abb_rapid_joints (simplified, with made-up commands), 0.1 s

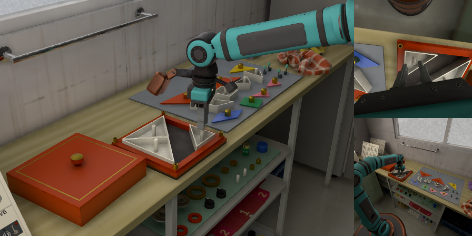R joints -9 -4 113 0 71 -9, 592 82 879, 0 0 -100, -31 95 0, 28. Base. Camera -25 1103 1507, 51 -73 -46, -82 -57 1
MoveAbsJ [-8.8,-4.3,112.9,0.0,71.3,-9.0], v10, fine, tool0;
g_MoveTo 27.8;
Set_base [0.0,0.0,0.0];

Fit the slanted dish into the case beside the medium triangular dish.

MoveAbsJ [-6.0,-3.9,110.6,0.0,73.2,-11.3], v150, fine, tool0;
Set_base [-0.1,0.2,0.0];
